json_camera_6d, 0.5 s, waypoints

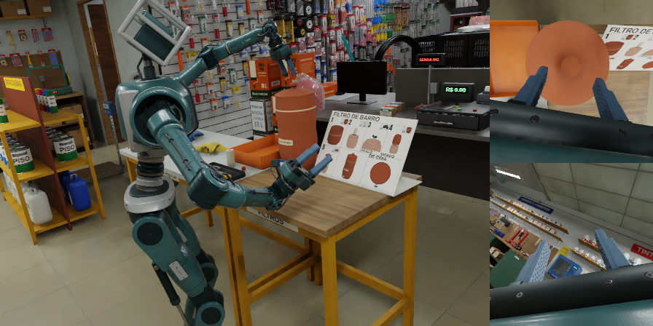R 228 -27 1172, 71 -66 -26, -63 -42 -65, 66. L 199 -411 1784, 44 80 41, 42 23 -88, 66. Base. Camera 643, -11 -94 -31
{"right": {"position": [0.228, -0.027, 1.172], "rotation": [-0.316, -0.626, 0.713, -0.630, -0.423, -0.651], "gripper": 0.066}, "left": {"position": [0.199, -0.411, 1.784], "rotation": [0.796, -0.559, 0.232, 0.415, 0.225, -0.881], "gripper": 0.066}, "base": [0.000, 0.000, 0.000]}

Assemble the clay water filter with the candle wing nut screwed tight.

{"right": {"position": [0.228, -0.027, 1.173], "rotation": [-0.316, -0.627, 0.712, -0.630, -0.423, -0.652], "gripper": 0.066}, "left": {"position": [0.171, -0.462, 1.757], "rotation": [0.798, -0.556, 0.233, 0.415, 0.226, -0.881], "gripper": 0.066}, "base": [0.000, 0.000, 0.000]}
